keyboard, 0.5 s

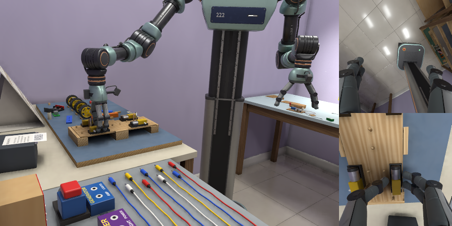R -240 303 896, 2 100 -1, 57 -2 -82, 28, tips 0 -23 145, 12 22 147, -12 22 147. L 527 232 1050, 0 100 0, -99 0 12, 126, tips 0 75 145, 12 -74 147, -12 -74 147. Base. Camera 379, 1 27 96, 100 -4 0

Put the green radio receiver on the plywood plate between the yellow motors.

R> r11 z3 thumb 0 -1 0
